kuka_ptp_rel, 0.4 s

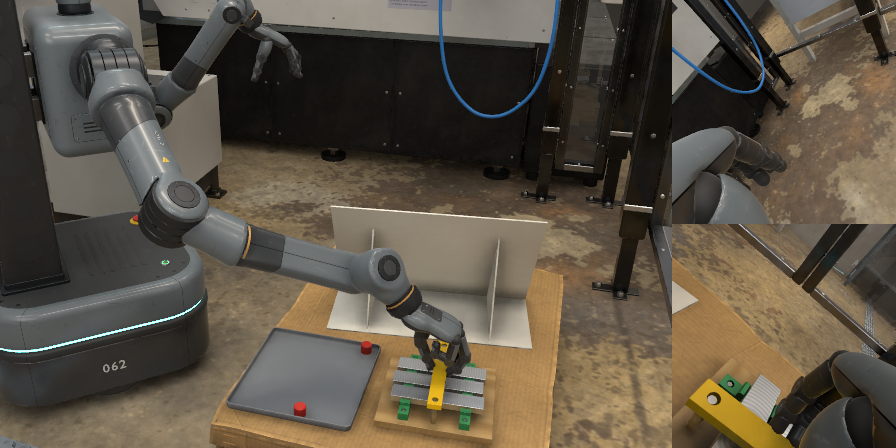R joints -1 59 -17 72 27 -34 56, 503 -645 219, 6 -4 -100, 78 -63 7, 18, tips 17 30 123, 25 64 124, 6 64 124, -14 42 57. L joints 28 22 -7 124 18 -111 25, 553 221 542, 0 0 -100, -100 0 0, 96, tips 17 13 122, 29 -106 123, 6 -107 125, -18 -107 121. Torso joints 141. Base. Camera -144 -1496 1000, 41 80 -43, 89 -45 1

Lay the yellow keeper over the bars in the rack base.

R: PTP_REL {A1 0.97, A2 -1.49, A3 -0.70, A4 -2.36, A5 -0.91, A6 1.29, A7 -0.24}
R: GRIP(2.9)
